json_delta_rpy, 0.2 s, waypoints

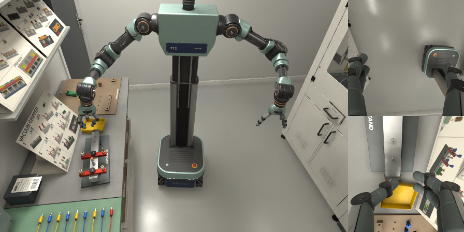R 439 -538 141, 5 -15 -99, 36 -92 16, 24, tips 0 -21 145, 12 20 147, -12 20 146. L 379 503 137, 0 0 -100, 0 -100 0, 126, tips 0 75 145, 12 -74 147, -12 -74 147. Base. Camera 1357 -25 1046, -75 -2 -66, -4 100 1

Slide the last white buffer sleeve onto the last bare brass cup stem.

{"right": {"position": {"x": -1.5, "y": -0.2, "z": -0.3}, "rotation": {"roll": 0.0, "pitch": -0.1, "yaw": 0.0}, "thumb": {"thumb_x": 0.0, "thumb_y": 0.9, "thumb_z": 0.0}, "index": {"index_x": 0.0, "index_y": -0.3, "index_z": 0.2}, "middle": {"middle_x": 0.0, "middle_y": -0.4, "middle_z": -0.1}}, "left": {"position": {"x": -1.8, "y": -0.8, "z": 1.4}, "rotation": {"roll": 0.1, "pitch": -0.2, "yaw": 0.0}}, "base": {"forward": -45.0, "left": -37.1, "turn_left": -3.7}}
